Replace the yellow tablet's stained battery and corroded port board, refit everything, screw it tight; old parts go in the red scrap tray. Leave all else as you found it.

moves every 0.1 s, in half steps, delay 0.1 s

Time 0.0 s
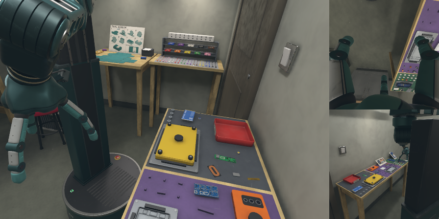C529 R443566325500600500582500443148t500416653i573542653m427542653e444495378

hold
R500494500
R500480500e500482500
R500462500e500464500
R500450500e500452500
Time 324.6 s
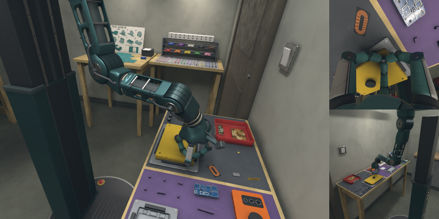C529 R527610364498600501400498498011t500484635i511506636m489506636e453545397

R502498502497534497500i490496493m510496493
Ri491497494m510497494
R502498500t500504498i493498496m507498496
R502498500500500498500i493498496m507498496
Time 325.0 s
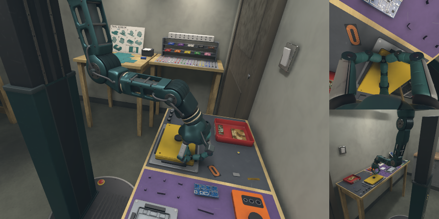C529 R527610365500600500402500521011t500484635i511506636m489506636e452546398

Ri493498496m507498496
Rt500503498i495499497m505499497
R500498500500494500500t500501499i499500499m501500499
R500500500500482500500t500499500i501500500m499500500
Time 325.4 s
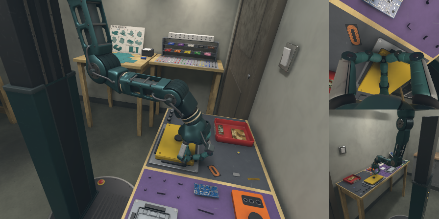C529 R528610365500600500402500521011t500484636i511507636m489507636e452546398

R500500500500464500500t500499500i501501500m499501500
R500500500500444500500t500498500i502501500m499501500
R500500500500418500500t500497500i502501500m498501500
R500500500500398500500t500496500i504502500m497502500
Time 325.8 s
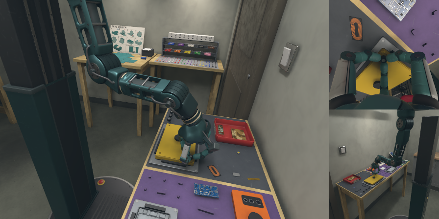C529 R527610365500600500402500481016t500481636i514508636m487508636e454545395

R502500498500390500500t500498500i503501500
R502500498500388500500i503502500m497502500
R502500498500388500500
R500498500500388500500m498501500
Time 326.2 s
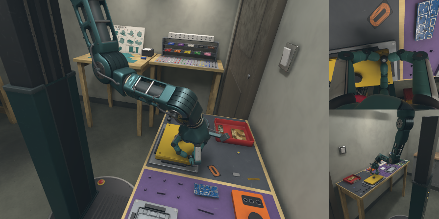C529 R528610364500600499445500417023t500479636i517510636m483510636e464541387

R500498500500388502500
R500500500500390502500
R502500500500390502500
R502500500502390500500
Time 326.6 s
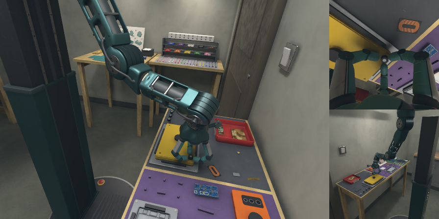C529 R527610364500600500511500401024t500479636i518510636m482510636e478532381

R502498502502388500500
R500498502500388500500t500500501
R500498502498388500500
R500500502498390500500
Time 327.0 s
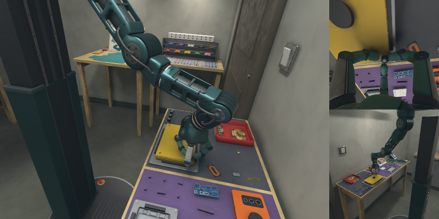C529 R528610364501600500585499447024t500479637i518510636m482510636e488525381

R500500502500390502500
R500500500500390502500
R500500500500388500500
R498500502500388500500
